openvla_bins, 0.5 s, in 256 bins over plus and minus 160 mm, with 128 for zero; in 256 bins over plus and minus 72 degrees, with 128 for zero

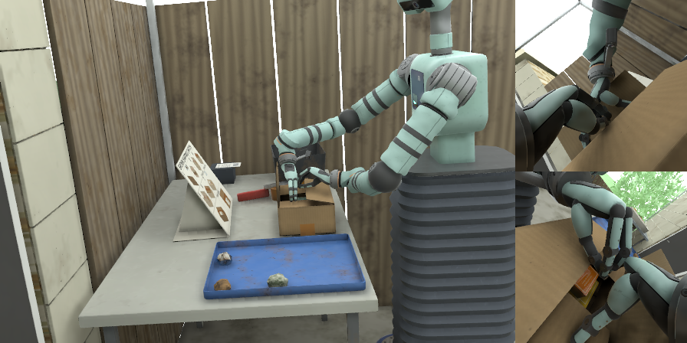R 127 86 1874, 8 97 25, -4 25 -97, 81, tips 13 -25 94, 18 105 94, 4 106 94. L 150 47 1860, -73 55 40, 61 79 3, 0, tips 12 -35 103, 19 -42 105, 3 -41 105. Base. Camera 660, -8 -96 -25

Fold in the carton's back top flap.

128 128 128 128 128 128 255 127 129 129 128 127 129 128 128 129 138 83 118 129 128 129 0 128 128 128 128 128 128 128 128 128 128 128 128
